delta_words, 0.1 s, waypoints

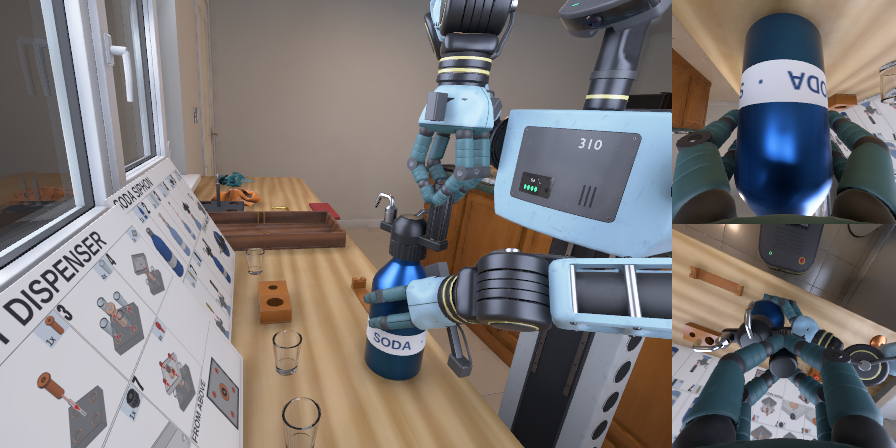R 150 91 446, 0 100 0, 61 0 -79, 0, tips 19 -6 130, 19 5 130, -19 6 131, -19 -7 130. L 124 283 476, -29 57 77, -94 -1 -35, 84, tips 19 49 132, 19 -51 132, -19 -51 132, -19 51 132. Base. Camera 1253, 2 31 95, 100 -7 0

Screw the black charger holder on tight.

R left 1 up 1 cw 15t500502498i500495497m500494497r500506497 L down 3 tipnear 1 tipright 1 close 15t500451491i501564478m502571475r502436479 B500500500
